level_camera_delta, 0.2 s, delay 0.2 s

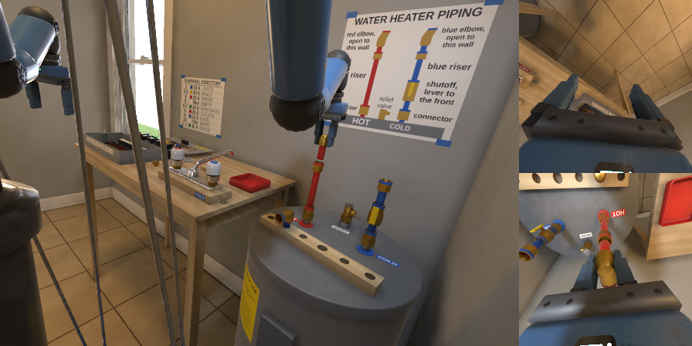R 220 90 748, 9 99 13, -79 0 61, 32. L -621 98 742, -5 99 11, -100 -6 6, 94. Camera 387, 4 28 96, 99 -13 0

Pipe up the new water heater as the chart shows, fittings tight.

R499518501500500500488 L500500500
